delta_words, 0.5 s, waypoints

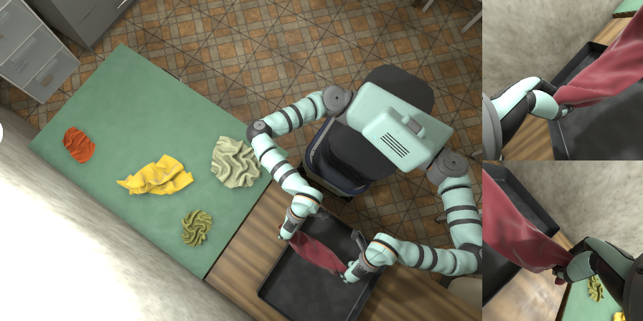R 142 1113 30, 0 100 0, -56 0 -83, 0, tips 13 33 104, 14 46 105, 3 43 105. L 332 1114 -96, -1 100 0, 56 1 83, 0, tips 16 -36 103, 19 -47 106, 5 -40 103. Base. Camera 1245, -1 97 25, 100 1 0

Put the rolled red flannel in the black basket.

R right 0t502522490i503485494m501493496 L right 0t500480490i498518491m499504498 B502529501
